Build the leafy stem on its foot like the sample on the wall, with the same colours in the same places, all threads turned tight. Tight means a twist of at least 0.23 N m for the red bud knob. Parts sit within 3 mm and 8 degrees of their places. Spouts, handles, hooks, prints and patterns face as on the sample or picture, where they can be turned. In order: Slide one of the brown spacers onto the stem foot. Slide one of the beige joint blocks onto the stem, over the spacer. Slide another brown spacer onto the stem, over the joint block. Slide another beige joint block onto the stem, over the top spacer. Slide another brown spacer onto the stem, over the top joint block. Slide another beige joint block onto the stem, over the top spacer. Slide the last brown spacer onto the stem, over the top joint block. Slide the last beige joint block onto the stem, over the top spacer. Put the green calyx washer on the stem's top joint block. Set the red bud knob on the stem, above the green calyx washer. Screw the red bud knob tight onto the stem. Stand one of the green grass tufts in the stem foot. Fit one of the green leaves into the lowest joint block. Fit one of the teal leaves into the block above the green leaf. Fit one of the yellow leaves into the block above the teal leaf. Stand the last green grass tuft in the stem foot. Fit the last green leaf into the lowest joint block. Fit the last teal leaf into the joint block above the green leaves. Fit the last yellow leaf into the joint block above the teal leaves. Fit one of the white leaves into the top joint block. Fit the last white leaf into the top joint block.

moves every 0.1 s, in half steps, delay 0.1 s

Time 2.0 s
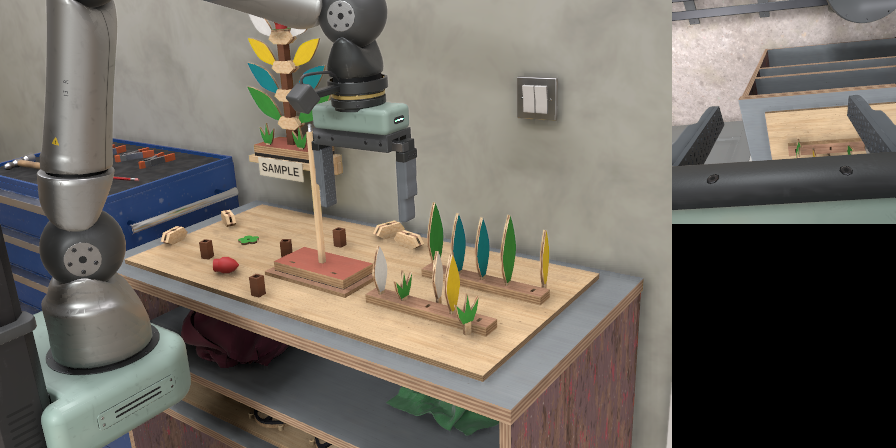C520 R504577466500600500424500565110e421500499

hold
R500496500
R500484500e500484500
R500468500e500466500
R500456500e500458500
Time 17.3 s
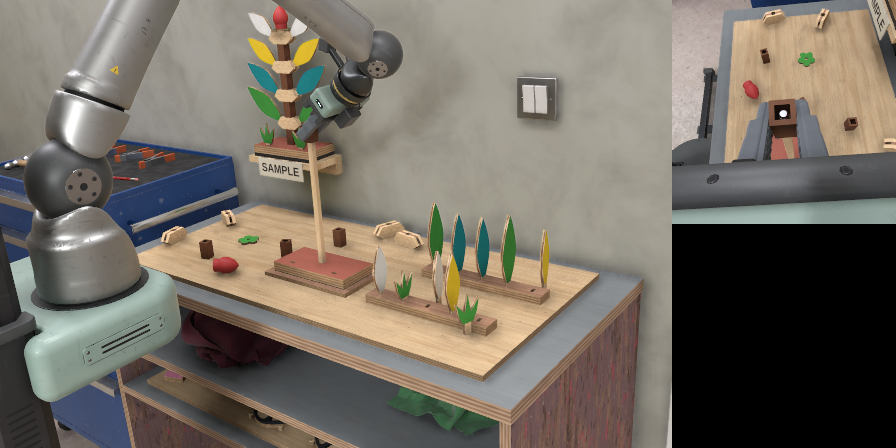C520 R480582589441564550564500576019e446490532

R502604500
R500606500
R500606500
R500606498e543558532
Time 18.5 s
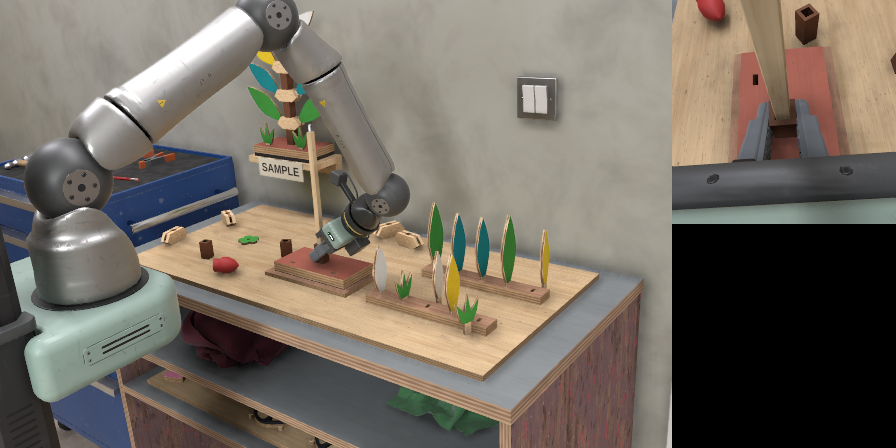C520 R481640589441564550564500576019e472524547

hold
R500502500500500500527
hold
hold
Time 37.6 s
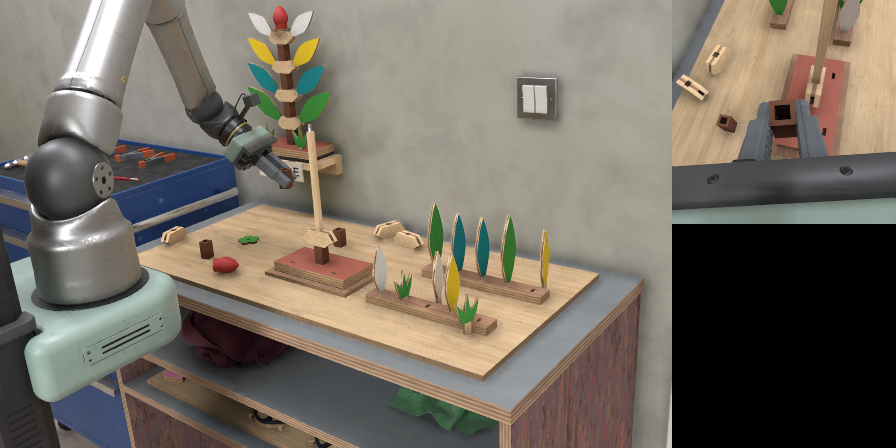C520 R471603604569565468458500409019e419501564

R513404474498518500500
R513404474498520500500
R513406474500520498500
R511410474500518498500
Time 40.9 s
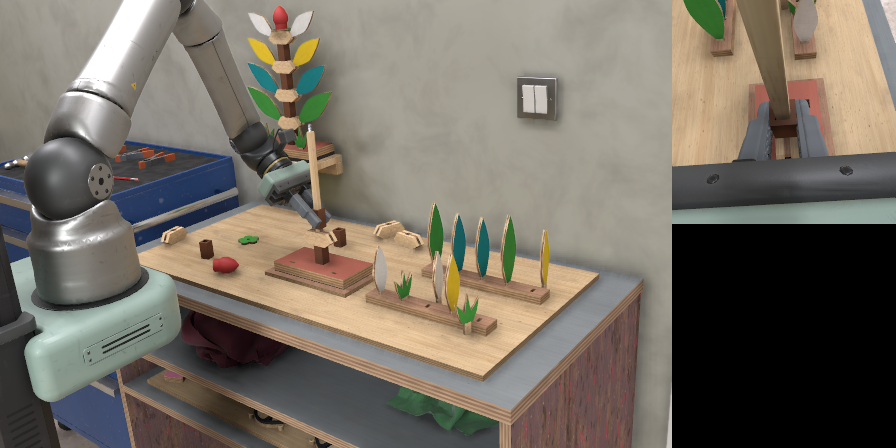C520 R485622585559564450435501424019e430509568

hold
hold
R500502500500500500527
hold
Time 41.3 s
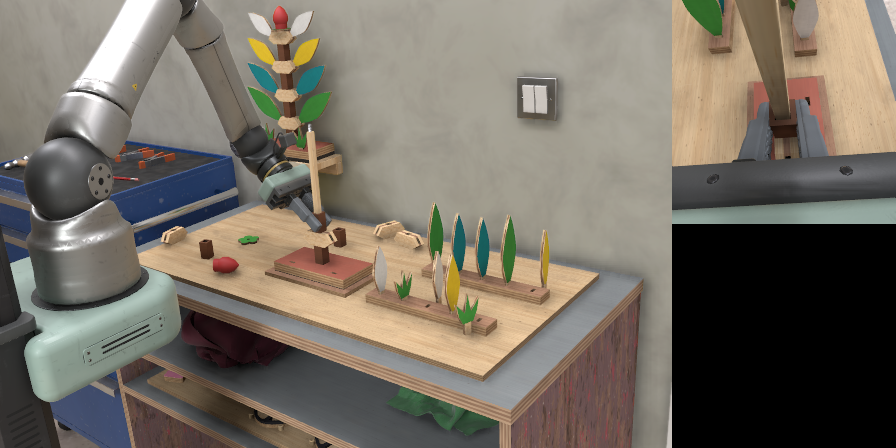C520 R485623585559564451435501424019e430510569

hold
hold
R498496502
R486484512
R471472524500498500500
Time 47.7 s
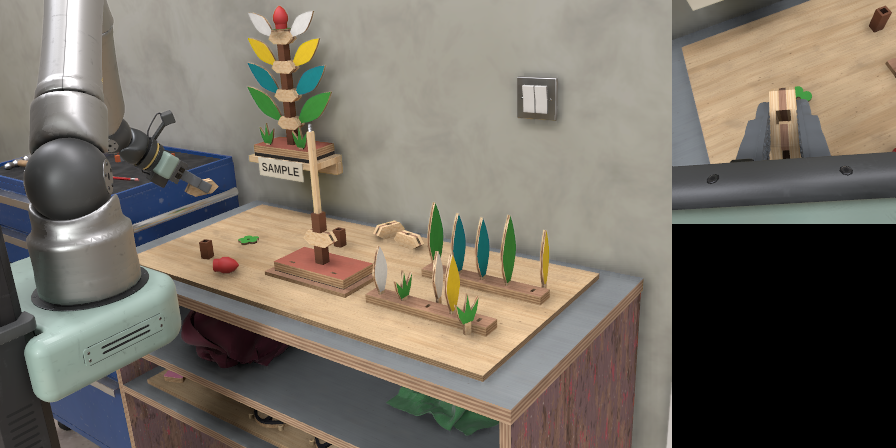C520 R423613636567564537548501412021e396500566

R557446458500538500500
R556448456498538500500
R555448458498538498500
R555446458500538498500
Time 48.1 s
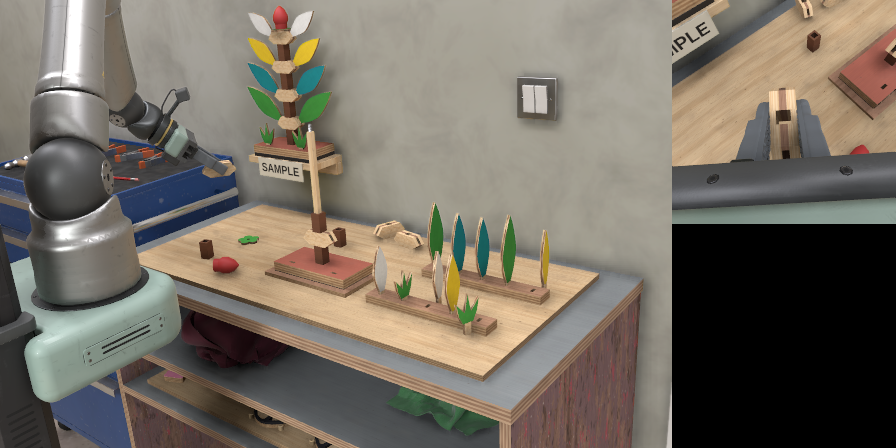C520 R436601626575565516520500402021e401494559

R554446456500538500500
R554446456500538500500
R553448456500538500500
R553448456500536498500
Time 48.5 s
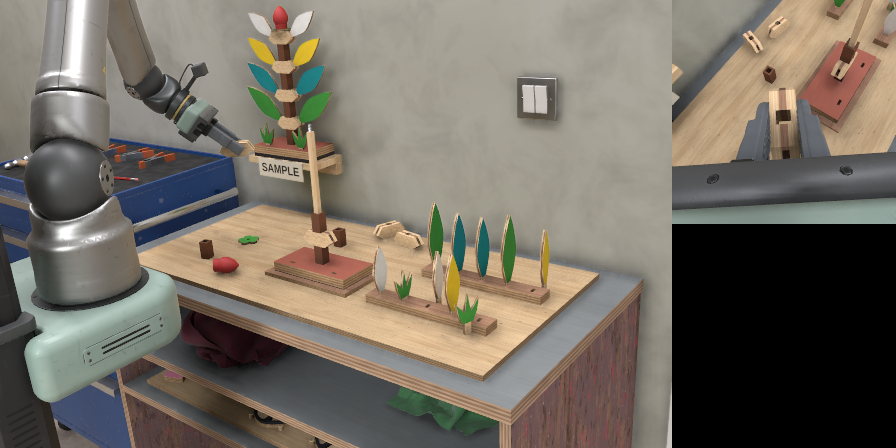C520 R448589617576565494491500400021e405490554

R553446456500538498500
R553446458500538500500
R551448459500538500500
R551448457500538500500
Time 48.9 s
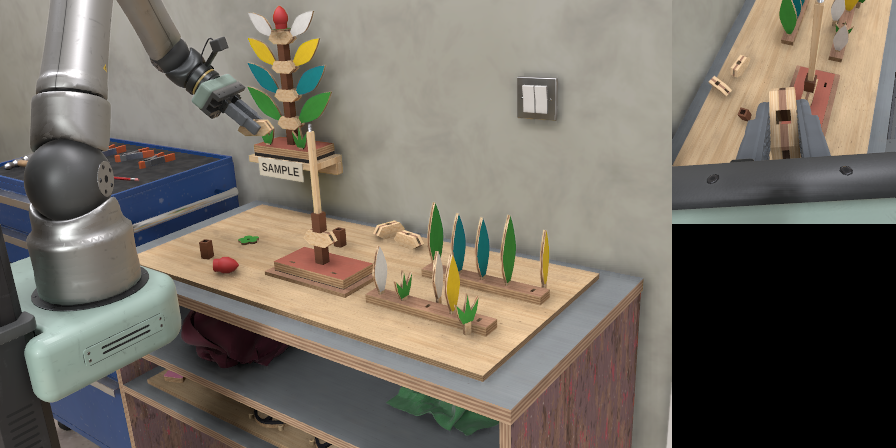C520 R458579608572564475467501406021e409488550

R549450459498536500500
R542456466498530500500
R529468476500522498500
R516480486500512498500
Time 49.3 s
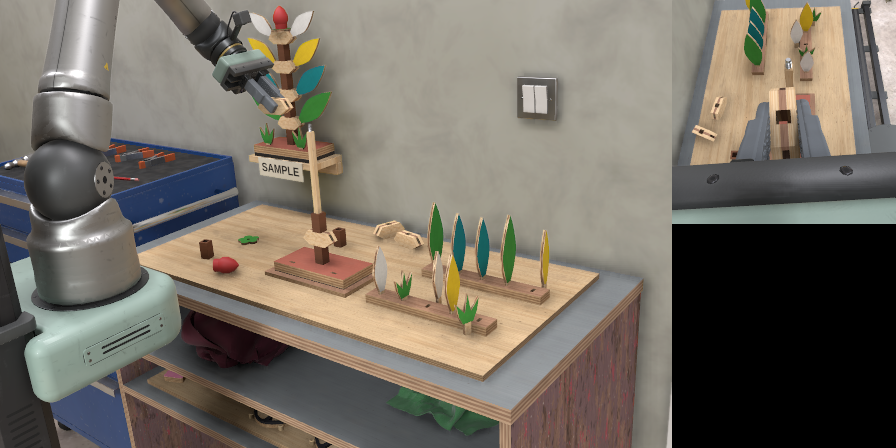C520 R470567598561565454440500420021e414487548

R507492493
R502498500500502500500
hold
hold
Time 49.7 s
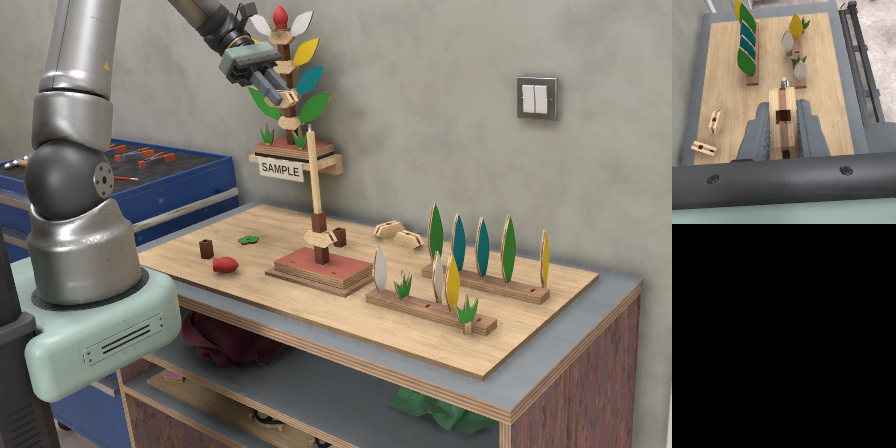C520 R472564596559564451436500423021e415487547

R512502488
R527504476
R545504461
R554508452
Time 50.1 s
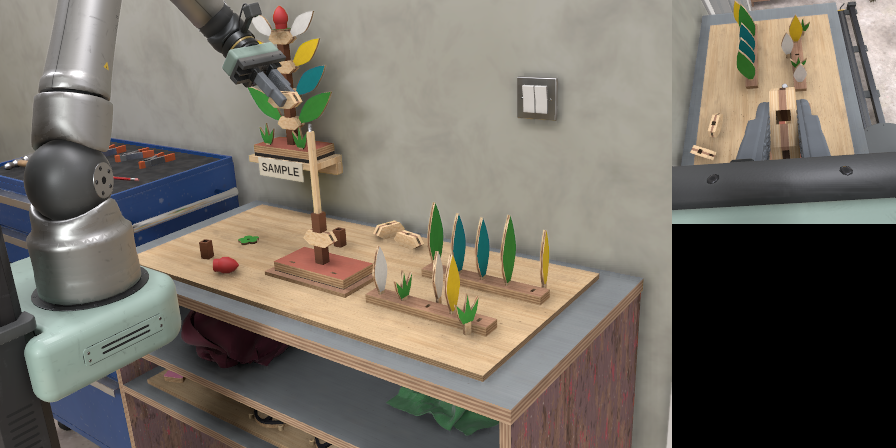C520 R475565594558564451435500424021e415487546

R545522459
R529534476
R513540490
R506540497500498500500
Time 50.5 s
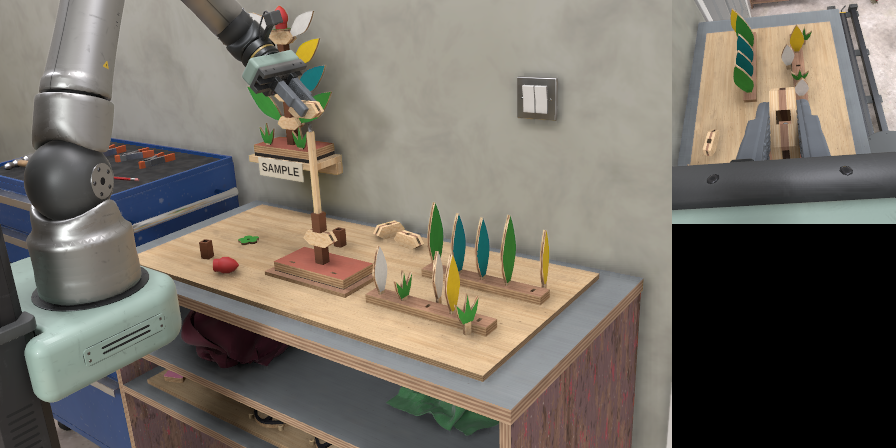C520 R485569586558564451435500424021e418486544

R500544500
R498550500
R500570502
R500590500
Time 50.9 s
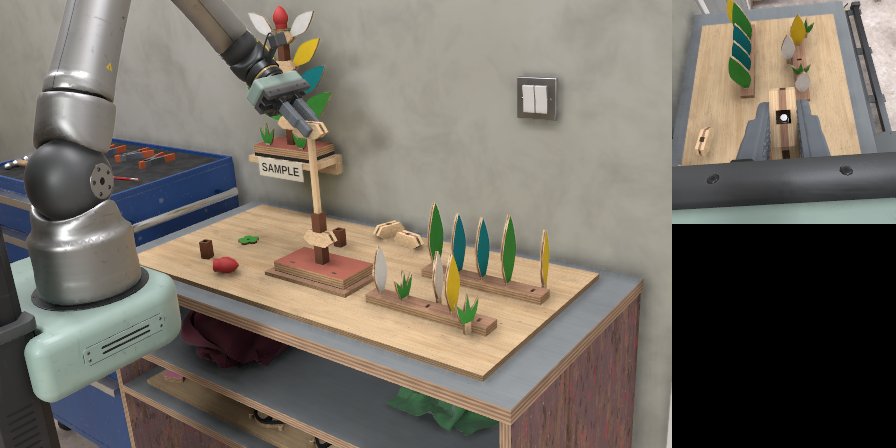C520 R485579585559564451436500423021e420488548

R500600500
R500600500
R500592500
R500580500
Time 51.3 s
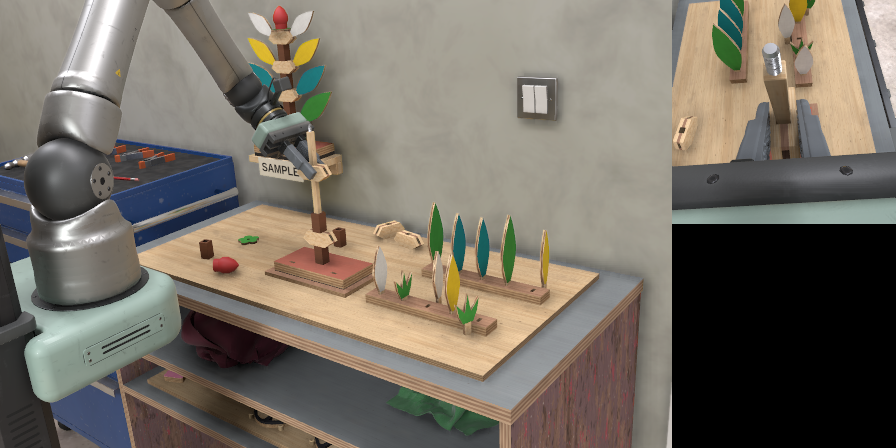C520 R485597585559564451436500423021e423497559

R500558500
R500536500
R500516500
hold
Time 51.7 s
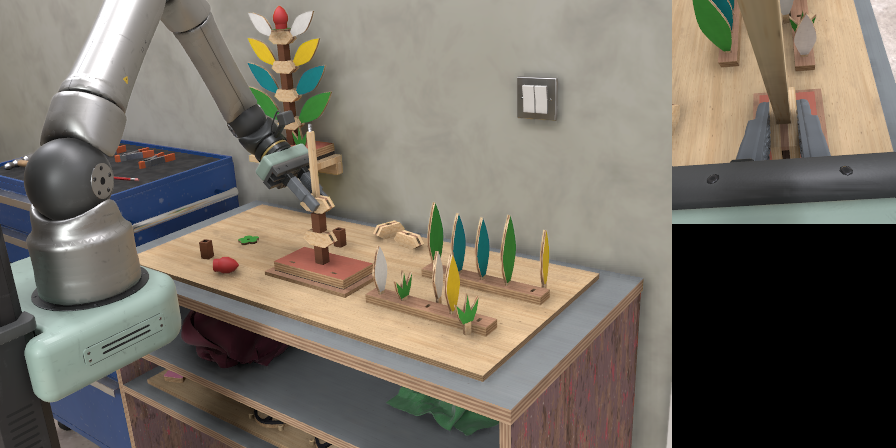C520 R485613585559564451436500423021e425504566

hold
R500502502500500500523
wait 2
R500502500
hold
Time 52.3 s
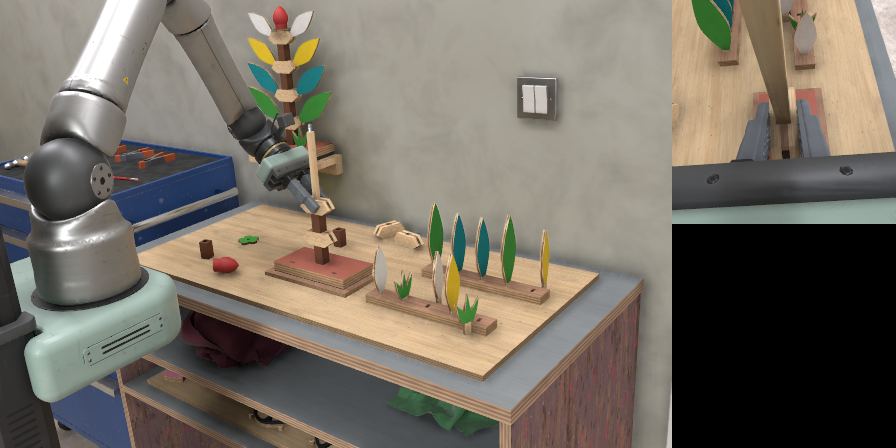C520 R485614585559564451436500423021e425504566

hold
R498496502
R487486510
R475476522
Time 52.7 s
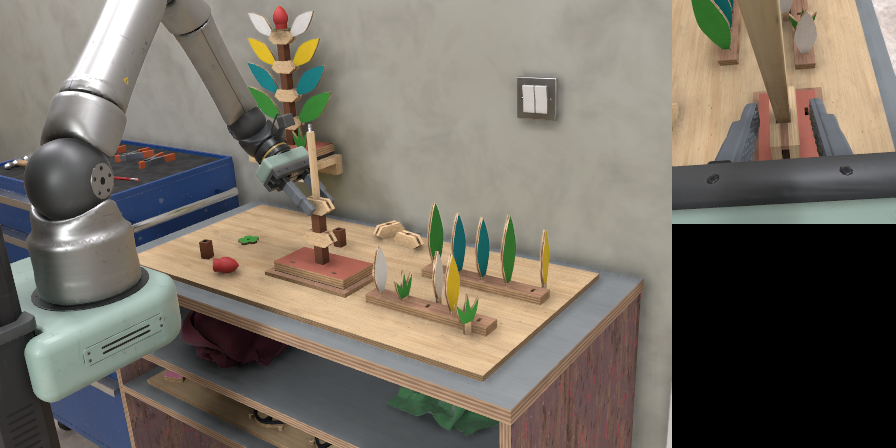C520 R485614585559564451436500423044e425504566

R452478535502498502500
R433488544505496505500
R421508545505494507500
R418526546507492509500
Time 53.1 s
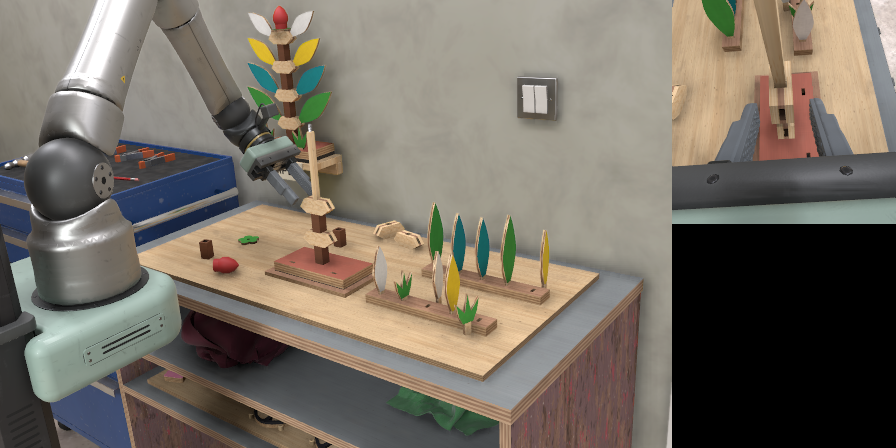C520 R477610591559565452437500423044e421502565

R416536546508492511500
R415536544508490511500
R415536544508490511500
R415534544508492511500
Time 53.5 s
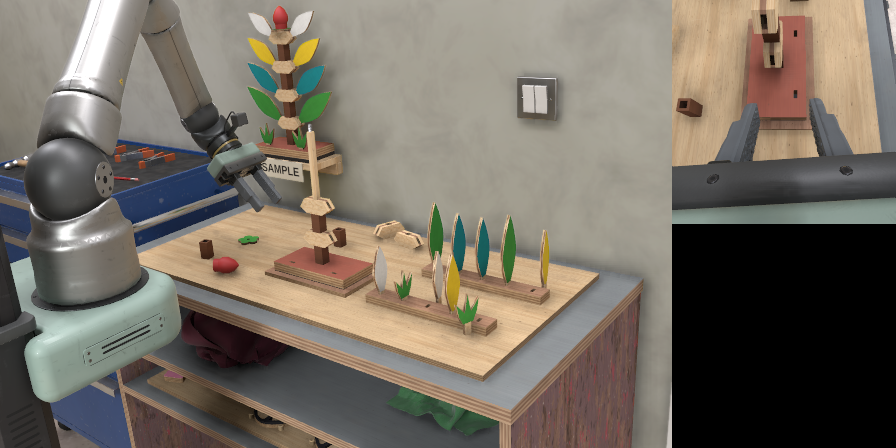C520 R457617603556573461443500418044e415504569

R416536546508492513500
R416536546508490513500
R415534544508490511500
R415534544506492511500
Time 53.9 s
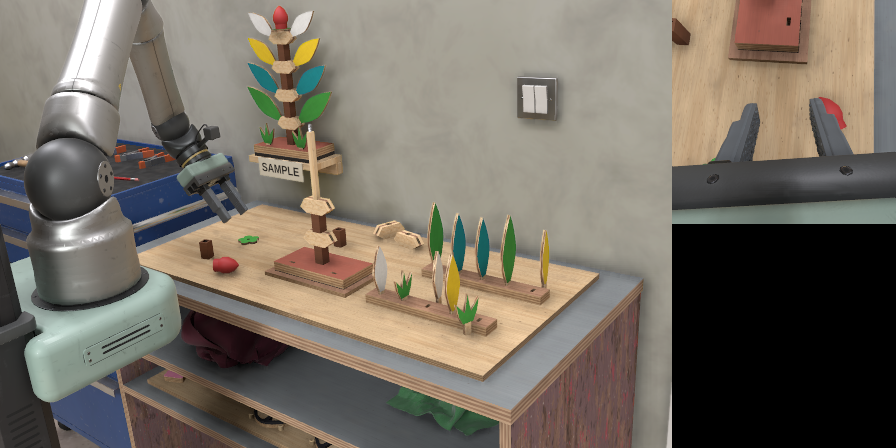C520 R438625613552580469448500414044e410509573

R419534542506492511500
R425530541506492511500
R444522530505494509500
R462516519503494508500
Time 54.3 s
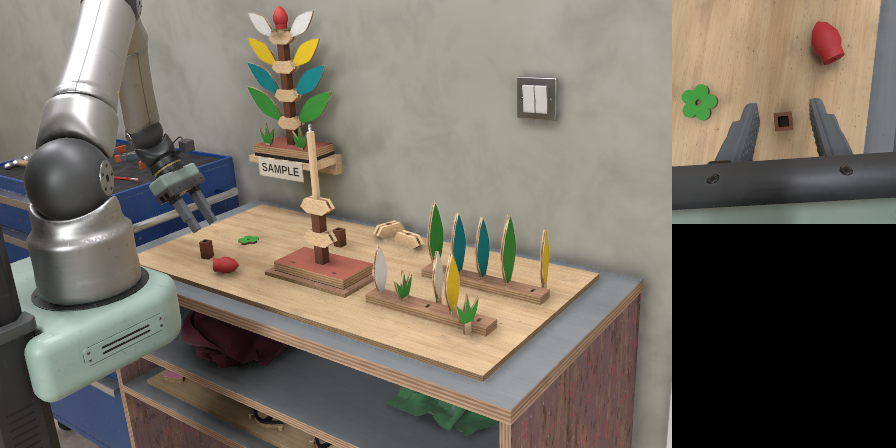C520 R420632622547585475454500411044e405514578

R481508511
hold
hold
hold
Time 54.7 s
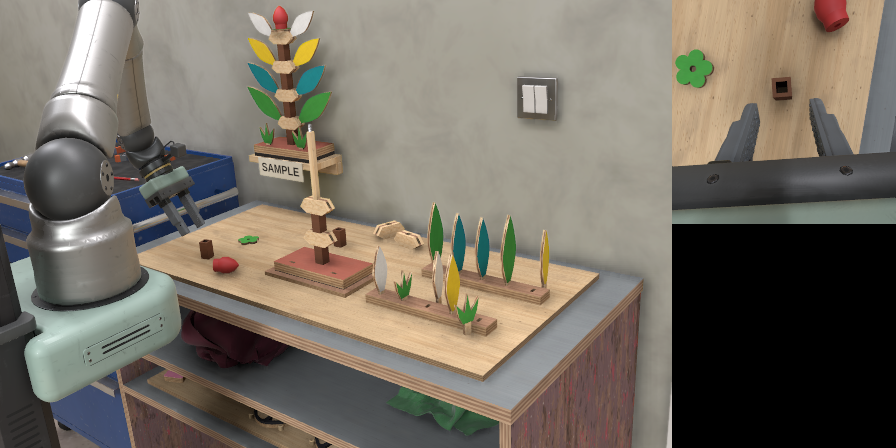C520 R414634625545587478456500410044e403516579

hold
R510516497
R521532493502502500500
R527546488
R528550486
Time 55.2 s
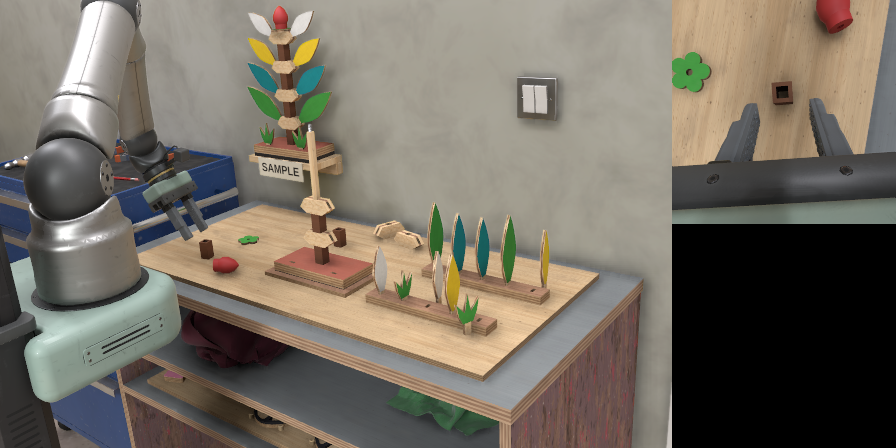C520 R416636624545587478456500410044e404518580

R523544491
R515532494
R507516495
hold
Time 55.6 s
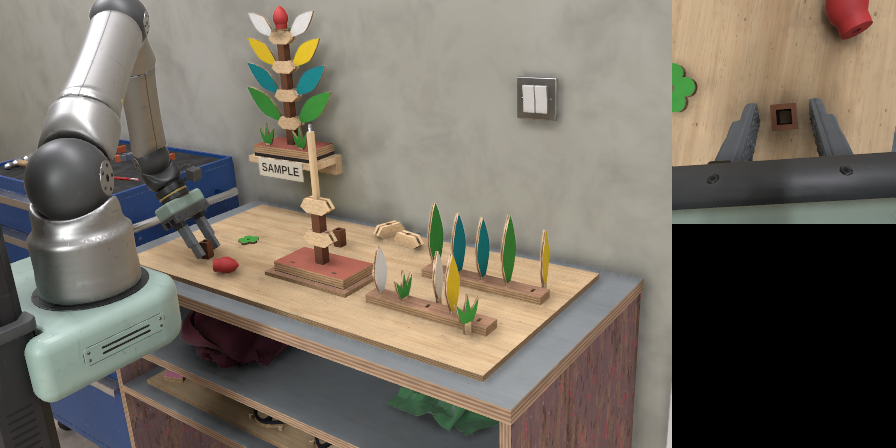C520 R422647622545587478455500411044e406523583

hold
hold
R500500500500500500460
R500500500500500500460
R500500500500500500460
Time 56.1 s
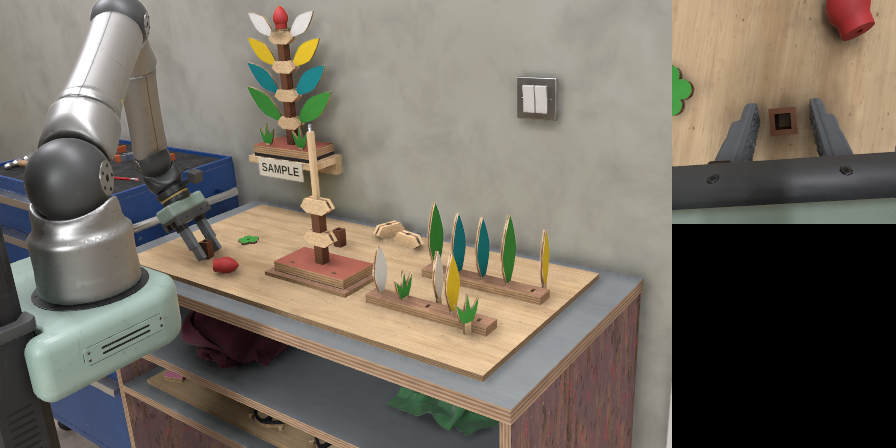C520 R422647622545587478455500411044e406523583

R500500500500500500481
R500496500
R500480500
R504460499
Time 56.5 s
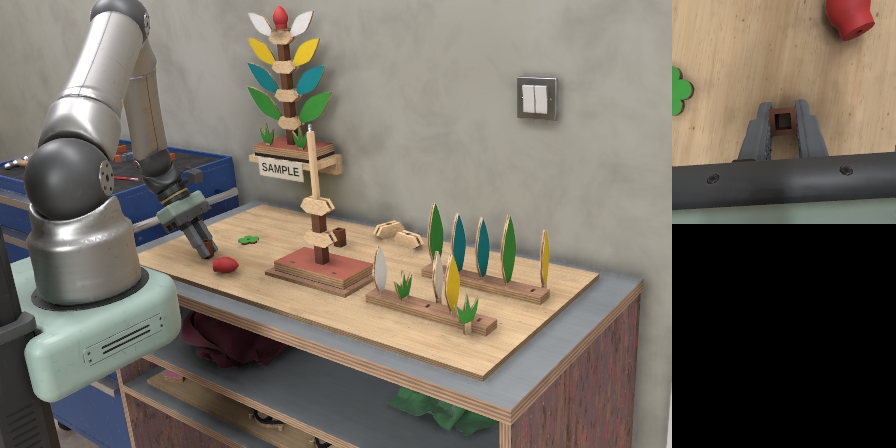C520 R422647622545587478455500411019e406523583

R515438492
R530422484500504500500
R545420474498506500500
R554424470498506498500
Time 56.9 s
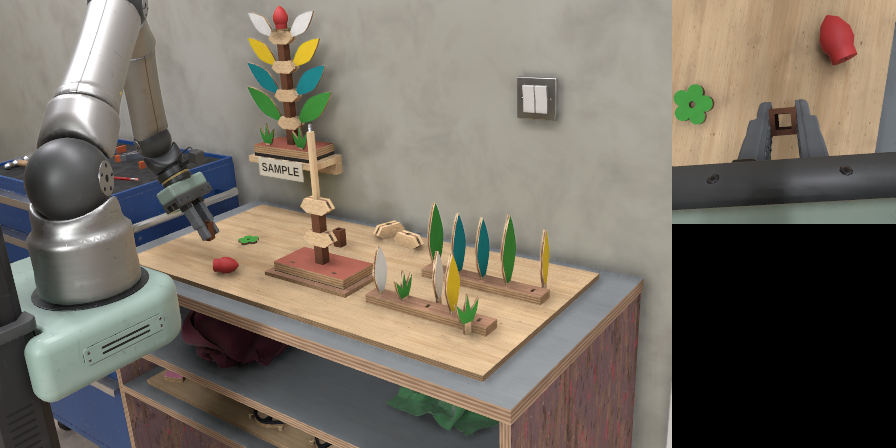C520 R425634620544587478454501411019e408513577

R558426468500508498500
R560428465500508500500
R562428467500508500500
R560428469500508500500
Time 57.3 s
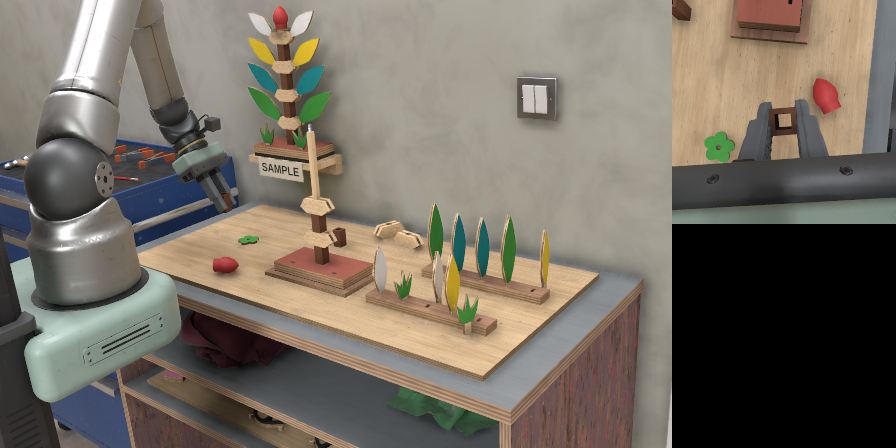C520 R436620614544587476450501413019e414501565

R558428468498508500500
R560426465498508500500
R560426467500506500500
R558428468500506500500
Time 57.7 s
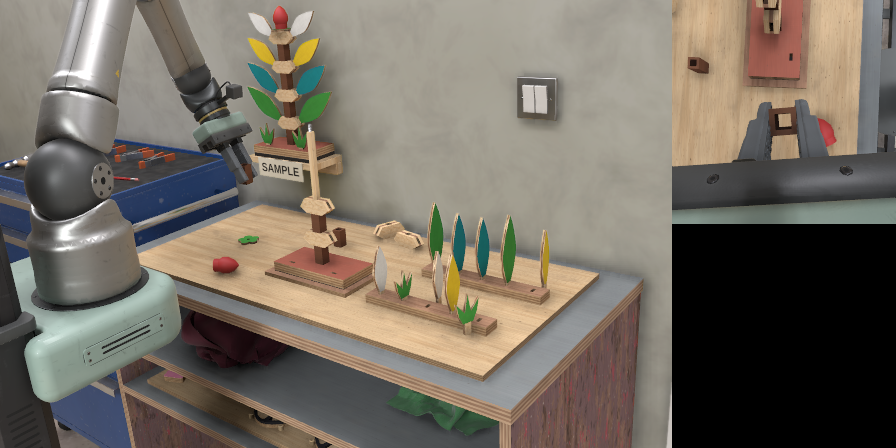C520 R451601605541587472445500417019e418492553

R558428468500508498500
R560428467500508498500
R560428467498508500500
R560428467500508500500
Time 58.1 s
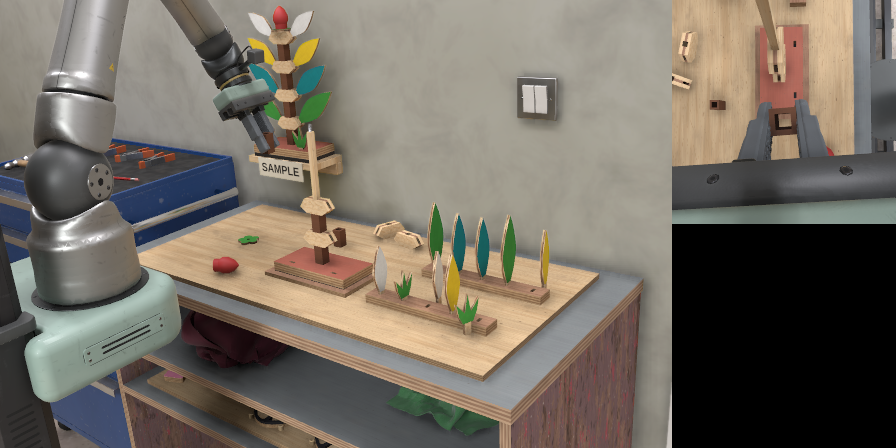C520 R464585598540587471440501420019e420485542

R558430470500506500500
R552434471500506500500
R541452478
R526468486500504498500
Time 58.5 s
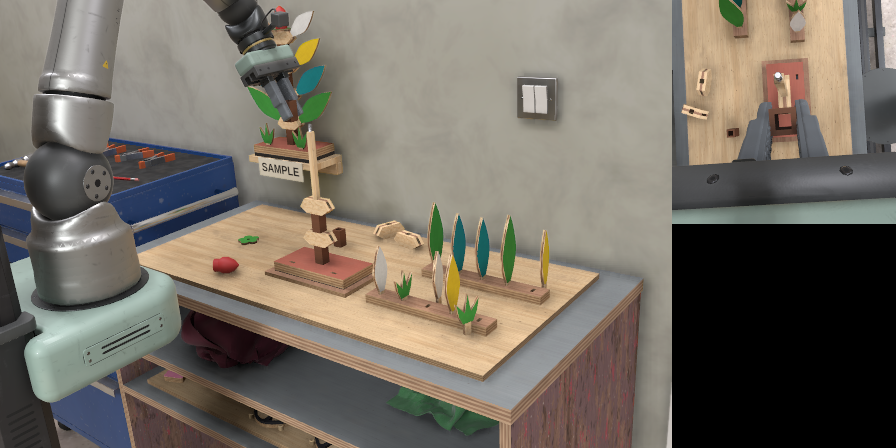C520 R477570591538587469436500423019e421482534

R513484492
hold
R500500500
hold
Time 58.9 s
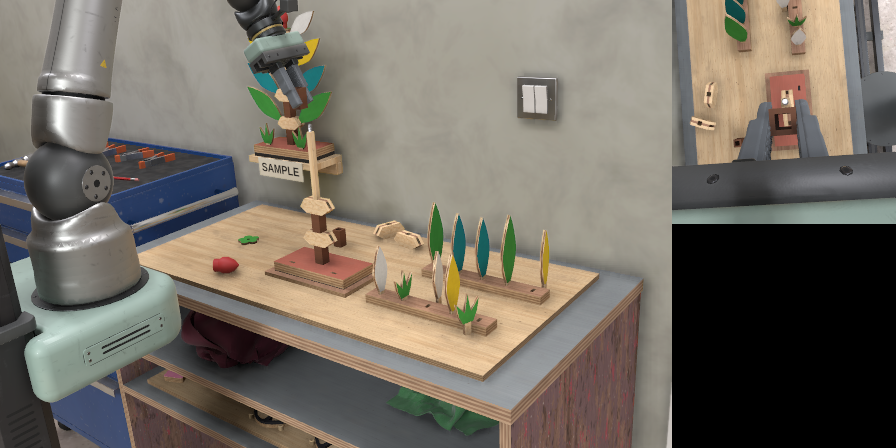C520 R481565589538587468435501424019e421481532

hold
hold
R509504493
R518510485498498502500
R520522483
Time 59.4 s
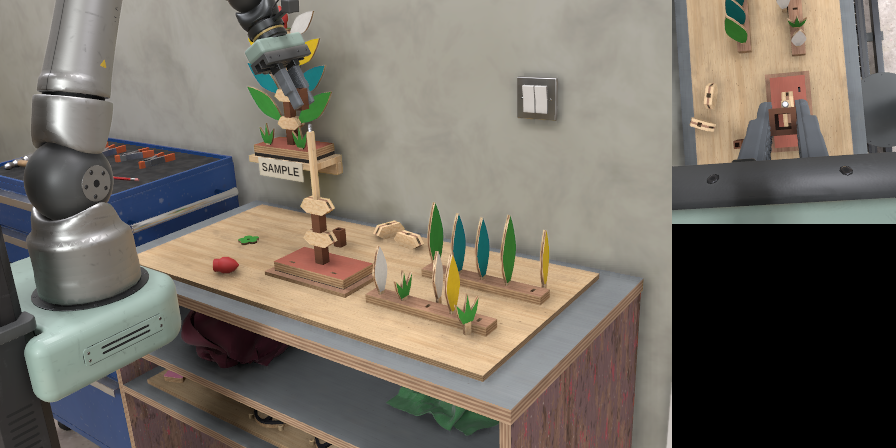C520 R482566588538587468435500424019e421481532

R514534488
R505538495
R502536498
R500536500
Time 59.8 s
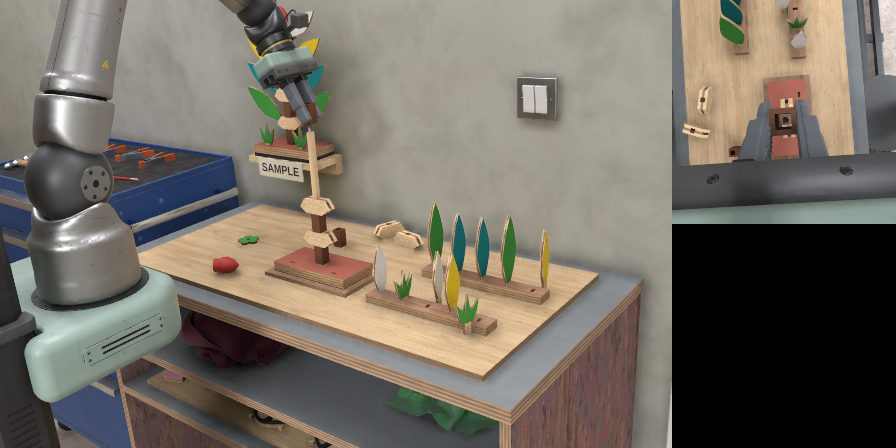C520 R484572586538587467435499424019e423482533

R500542500
R500558500
R500574500
R500584500
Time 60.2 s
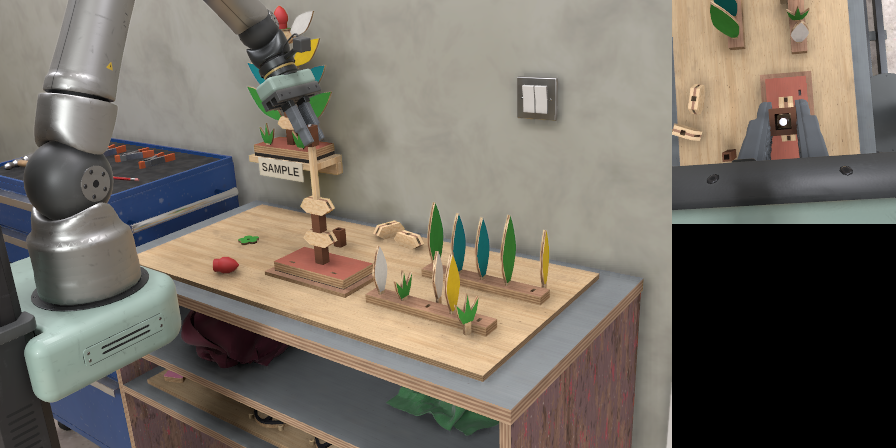C520 R485582586538587467435500424019e426484537

R498588500
R498580502
R500566500
R500546500
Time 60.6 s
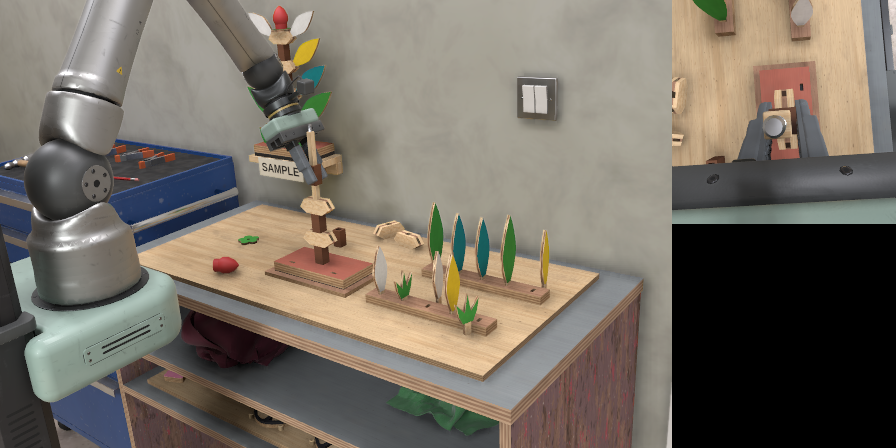C520 R484601586538587467435499424019e430490546

R500530500
R500514500
hold
hold
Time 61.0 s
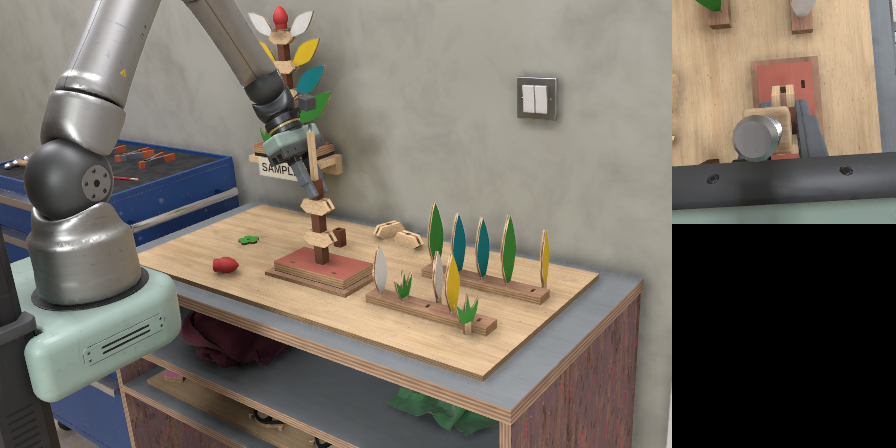C520 R484608586538587468435500424019e432493549

R500502500500500500527
hold
hold
hold
R494488503
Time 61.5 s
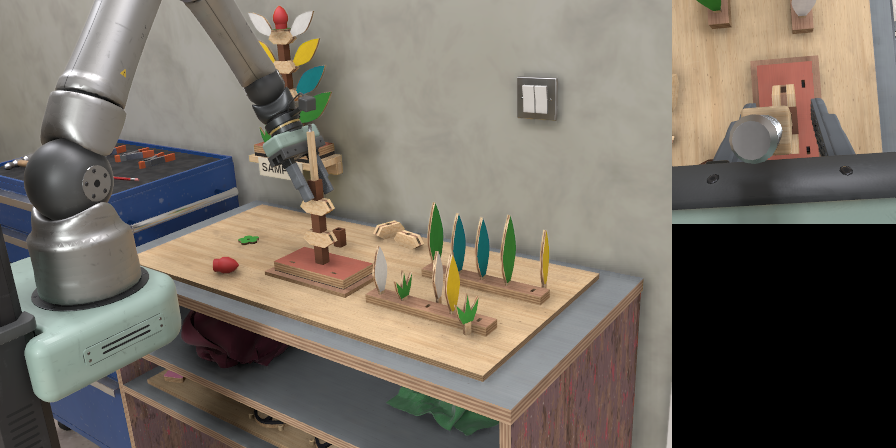C520 R484608586538587468435500424046e432493549

R487470510
R483450525500498500500
R486432542500494500500
R496426559498488498500
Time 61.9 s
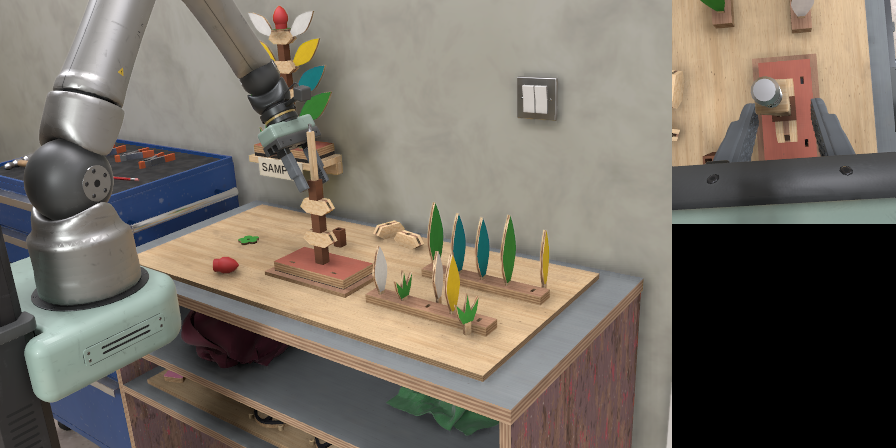C520 R483604587538587468436500424046e429491547

R514432571495480495500
R536458572495474493500
R555494565495470493500
R572528551497466492500
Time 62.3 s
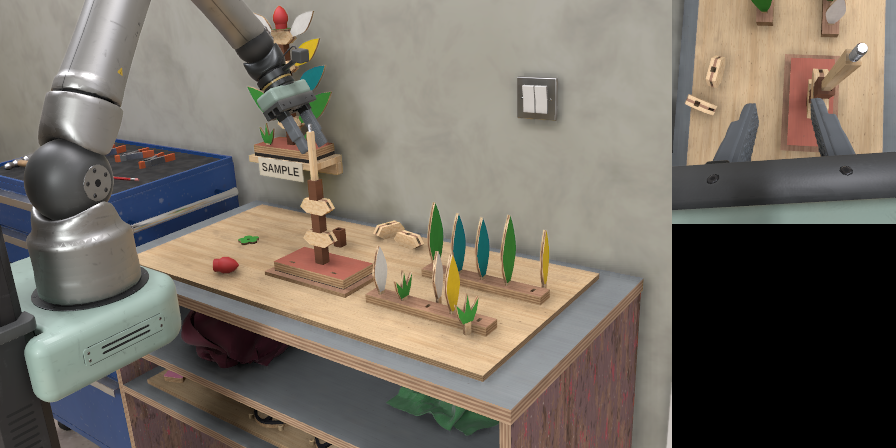C520 R485588603545585472447500415046e428491549

R577554532497468490500
R577568516497470490500
R576578510499472492500
R574580506499474492500
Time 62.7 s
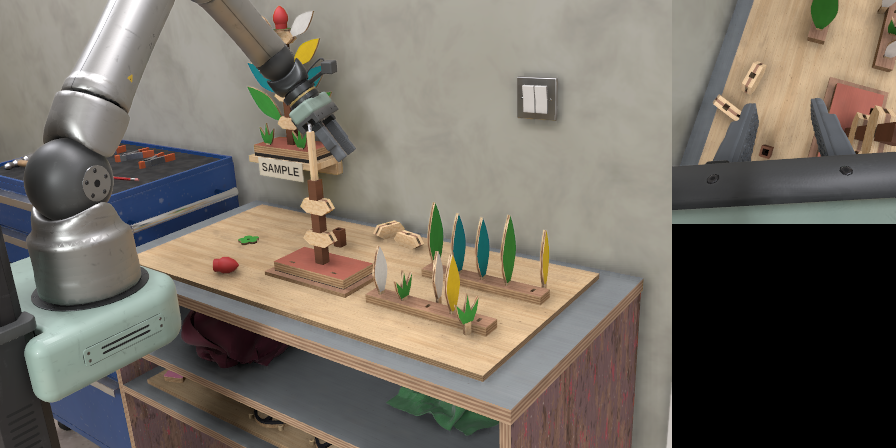C520 R499596611555581479466499406046e435499556

R569578503499476492500
R557566502501480494500
R540548500501484496500
R524528501502490498500
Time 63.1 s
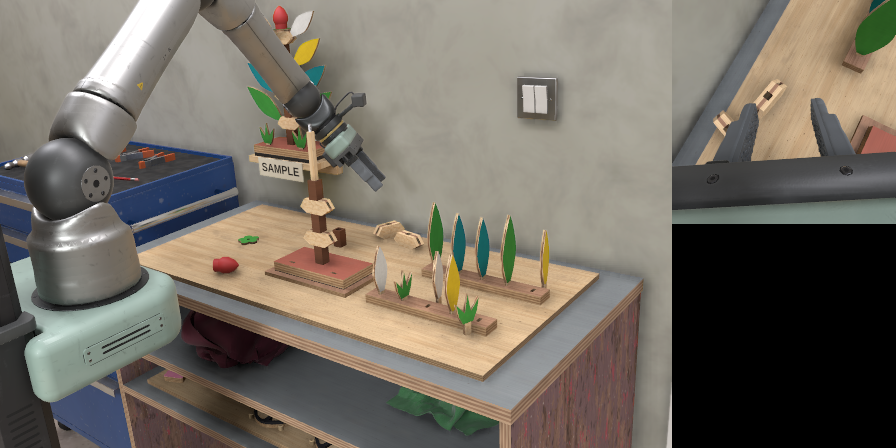C520 R516614612563577490486499401046e442508562

R510512501
R502502500
hold
hold
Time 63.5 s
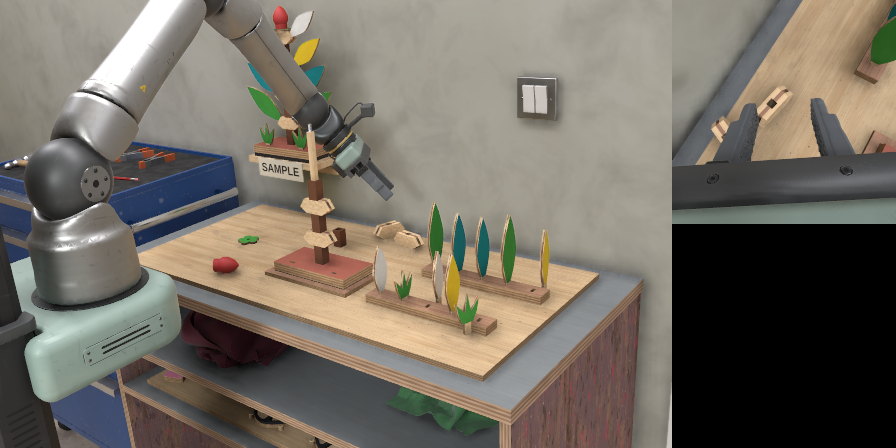C520 R519618613564577494490500400046e443511563

B500504500
B500516500
B500532500
B500544500
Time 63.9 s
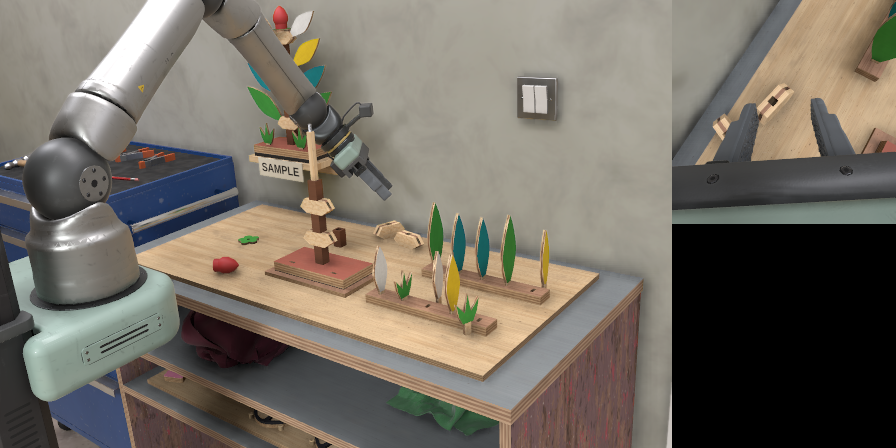C520 R517618614564577494490500400046e441510565

B500550500
B500549500
B500541500
B500528500
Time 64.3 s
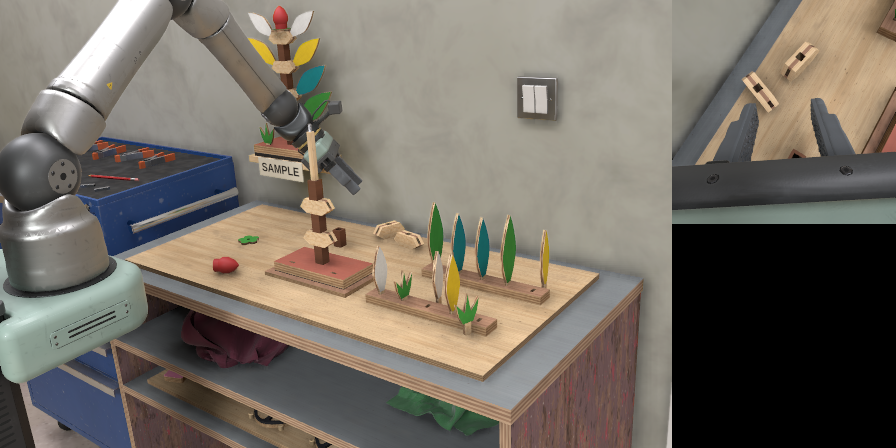C520 R503618626564577494490500400046e425510578

hold
hold
hold
hold
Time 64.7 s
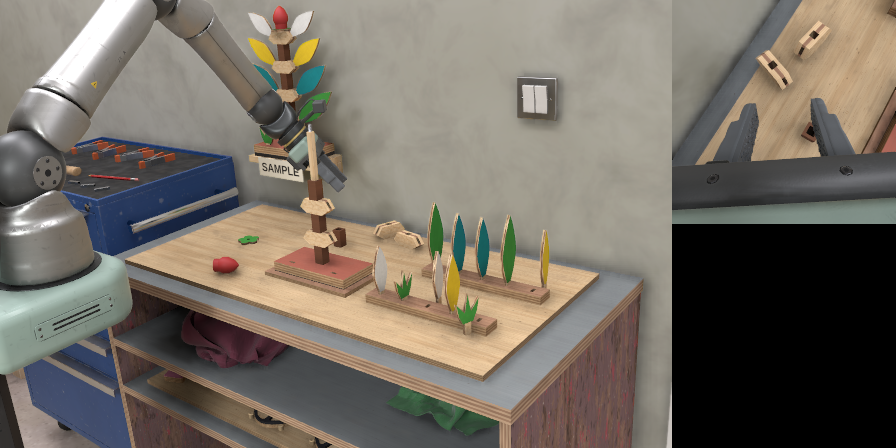C520 R496618632564577494490500400046e420511583

hold
hold
R506508499500494498500
R514516498499486496500
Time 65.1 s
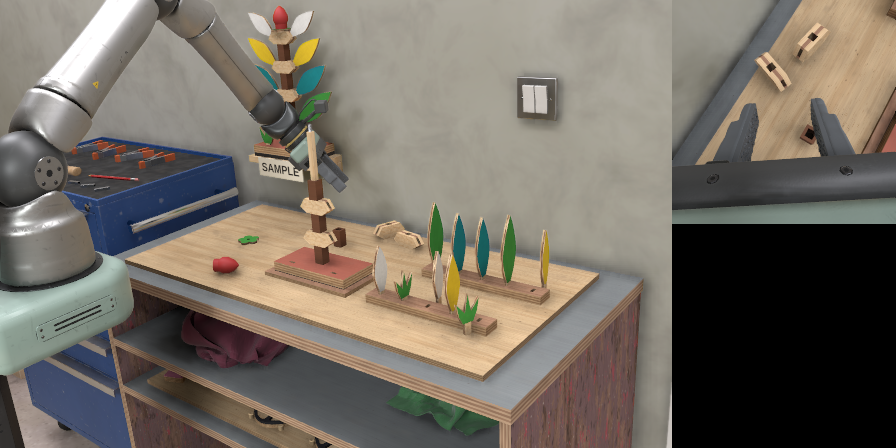C520 R496618632564577494490500400046e420511583

R520524497501478494500
R526530496501470490500
R528534498501468490500
R526534498501468492500
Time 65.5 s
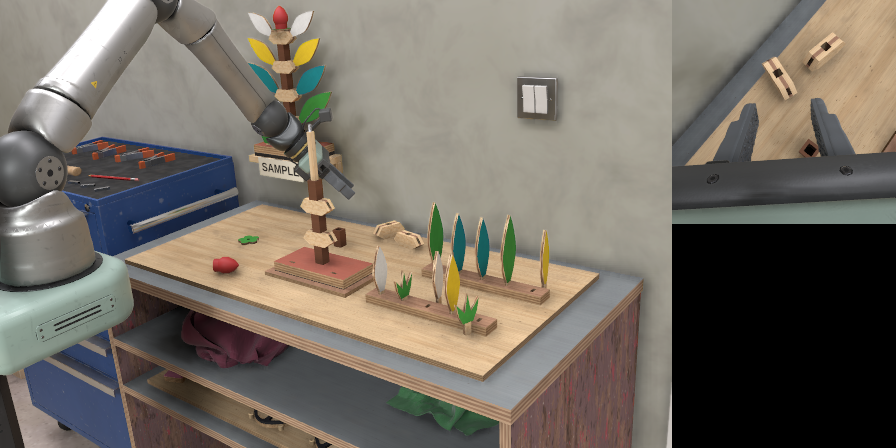C520 R500623632568573504506500400046e419512585

R522532495501470492500e509518509
R519530493501474492500e550510479
R522528495503474494500
R524528501503470494500
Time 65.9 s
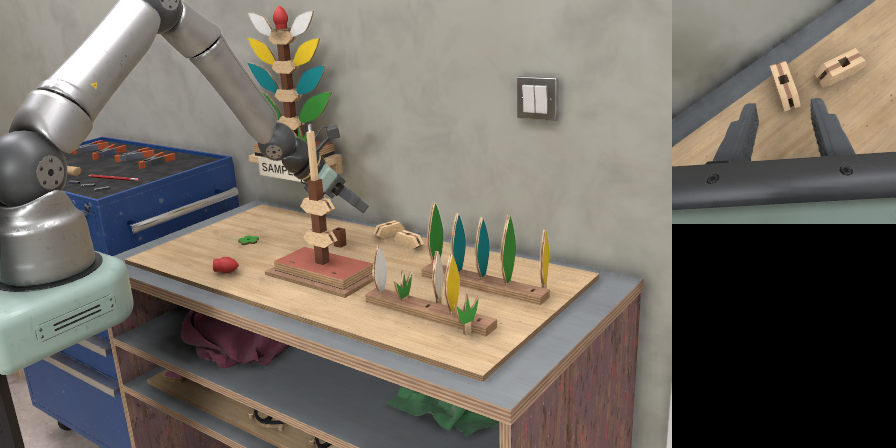C520 R505630630569569520528499404046e422517587

R520528501505470491500
R514520500505478493500
R510512501503486495500
hold
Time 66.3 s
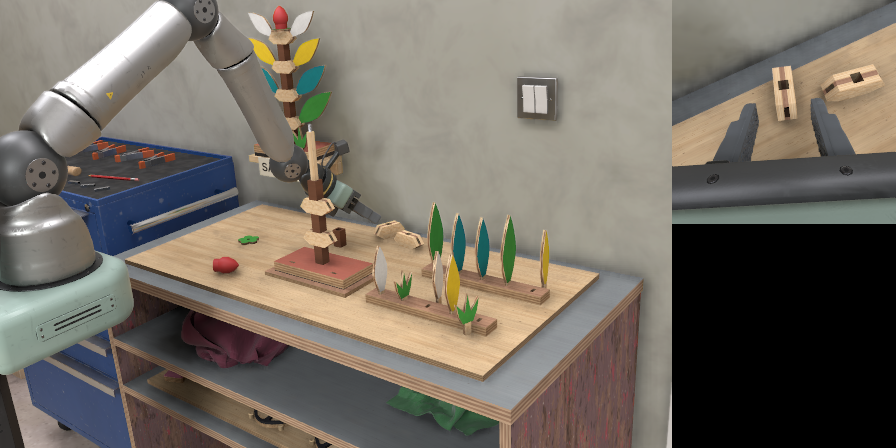C520 R509636630568565534545500411046e438520577

R502500502500498500500
R500498500
hold
hold
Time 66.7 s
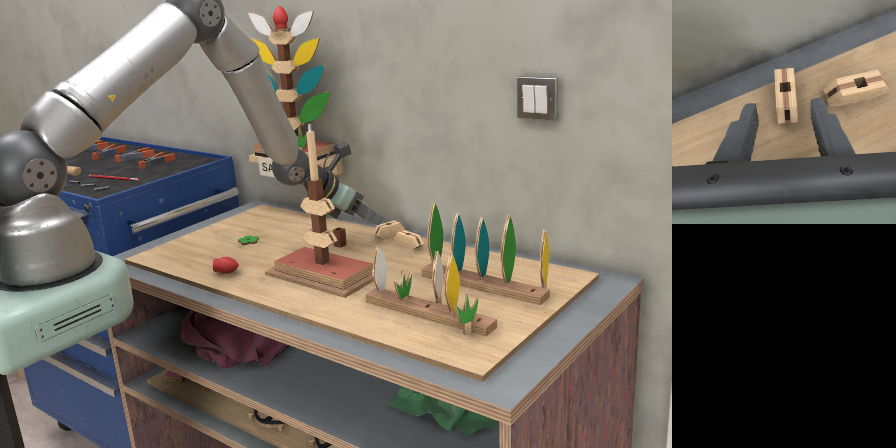C520 R510637630567564537549500413046e440521576

R513510506
R528524512
R537536517
R541538521
